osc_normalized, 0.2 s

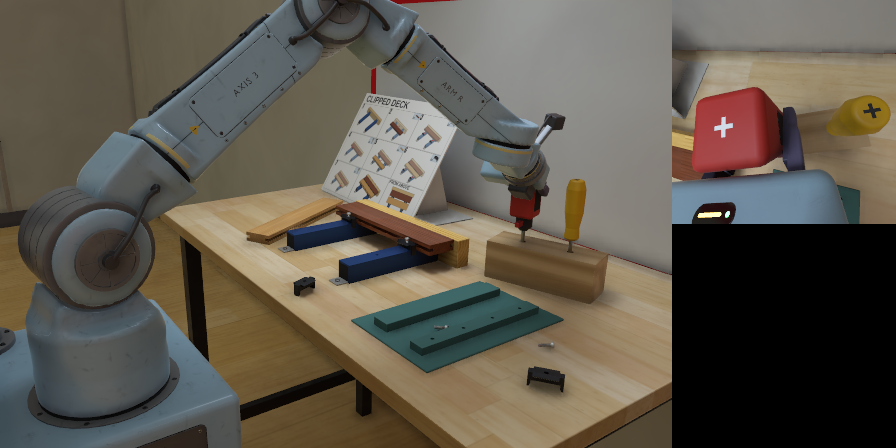R 799 -15 168, 80 23 -56, 29 -96 0, 41. Base. Camera -52 -665 431, 52 80 -31, 84 -55 0

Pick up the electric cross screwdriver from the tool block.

[0.000, 0.001, 0.062, 0.000, 0.000, 0.000, 0.11, 0.000, 0.000, 0.000]
